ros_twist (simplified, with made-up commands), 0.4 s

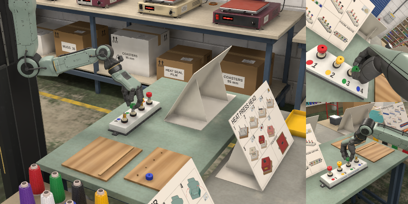R 459 197 97, 0 0 -100, 100 3 0, 19, tips 20 38 148, 31 76 150, 8 76 149, -13 52 67. Base. Camera 1587 -1248 988, -52 74 -43, 82 57 -2

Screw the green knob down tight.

twist: {linear: {x: 0.001, y: 0.002, z: 0.000}, angular: {x: 0.01, y: 0.01, z: -1.25}}
gripper: {position: 0.005}
thumb: {thumb_x: 0.000, thumb_y: 0.000, thumb_z: 0.000}
index: {index_x: 0.000, index_y: 0.000, index_z: 0.000}
middle: {middle_x: 0.000, middle_y: 0.000, middle_z: 0.000}
ring: {ring_x: 0.000, ring_y: 0.000, ring_z: 0.000}
cmd_vel: {linear: {x: 0.000, y: 0.000}, angular: {z: 0.000}}
